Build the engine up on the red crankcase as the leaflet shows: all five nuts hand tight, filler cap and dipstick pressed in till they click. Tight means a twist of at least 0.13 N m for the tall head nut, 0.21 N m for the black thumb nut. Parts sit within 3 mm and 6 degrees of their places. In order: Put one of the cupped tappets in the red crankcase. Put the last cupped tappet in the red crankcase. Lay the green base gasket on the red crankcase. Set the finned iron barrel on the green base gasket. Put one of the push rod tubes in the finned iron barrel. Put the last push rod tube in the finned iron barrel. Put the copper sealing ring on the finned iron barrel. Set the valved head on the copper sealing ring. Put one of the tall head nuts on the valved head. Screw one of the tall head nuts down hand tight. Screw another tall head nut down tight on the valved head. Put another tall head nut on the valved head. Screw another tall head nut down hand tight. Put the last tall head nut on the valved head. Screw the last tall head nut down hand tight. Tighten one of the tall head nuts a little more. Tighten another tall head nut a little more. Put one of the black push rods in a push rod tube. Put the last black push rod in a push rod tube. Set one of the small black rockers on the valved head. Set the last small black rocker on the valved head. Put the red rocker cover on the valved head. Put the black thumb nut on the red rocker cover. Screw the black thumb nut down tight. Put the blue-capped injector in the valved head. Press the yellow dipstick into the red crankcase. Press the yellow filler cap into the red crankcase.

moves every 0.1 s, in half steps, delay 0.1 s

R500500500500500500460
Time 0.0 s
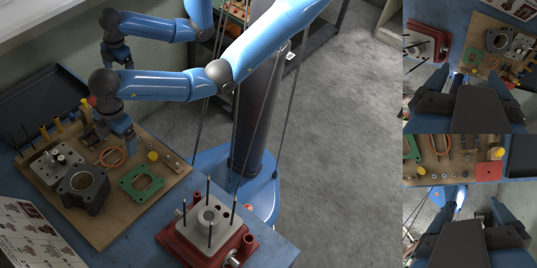C551 R440757527500600500418500557094e511724554 L456729426500600500418500557094e525693458

R500506482496500503460 L513508505497500505500
R502516454493502505460 L536520512494500515500
R514526430492502507500 L561530521493500519500
R530534416488504510500 L580538528493500514500
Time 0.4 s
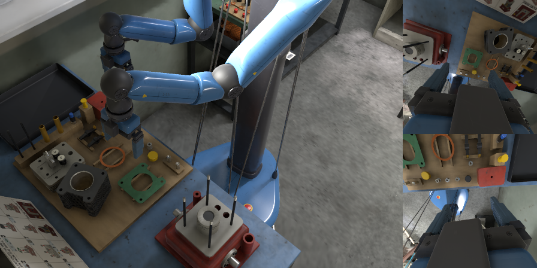C551 R440761518496600496418499558094e511724555 L463733428491600496418495557094e535704463

R543540412485504512500 L590544531495500509500
R551540414481504515500 L592546532497500505500
R558542419478504516500 L592546532
R562544424479504514460 L592546532502500496500
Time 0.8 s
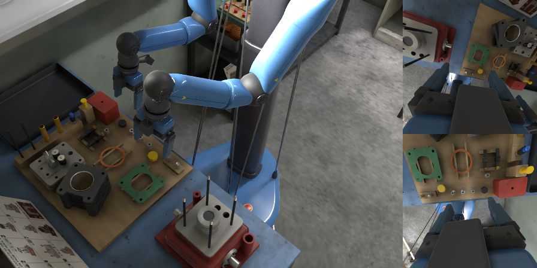C551 R452770500486598485421498561068e515722566 L483743436486599493418492557094e556718472

R566542429479504514464 L592544532503500495500
R571542433482504513500 L591546534502500492500
R573542434482504513500 L593546534503500490500
R574542435482504513500 L593546533506500489500
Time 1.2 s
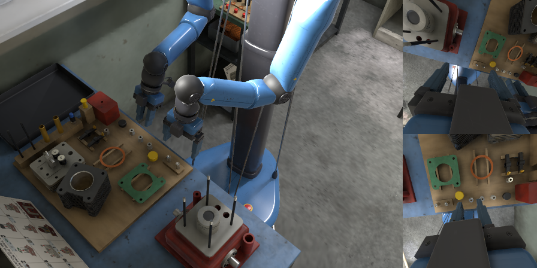C551 R467779485475593473423498564032e509720576 L503752444491599495418495557094e574724481

R576542436483504511500 L596546532506500488500
R574540435483504511500 L593546533506500488500
R572542436483504511500 L593544533506500489500
R571542438483504511500 L592544532
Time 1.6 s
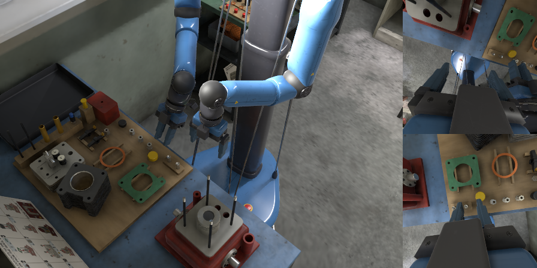C551 R481787473467587464425499566032e499721574 L521761450498600499418499557094e587725487

R556542453486502509500 L592546532
R534542473 L592544532
R515536488497500501500 L592544532
R506524497 L591544534
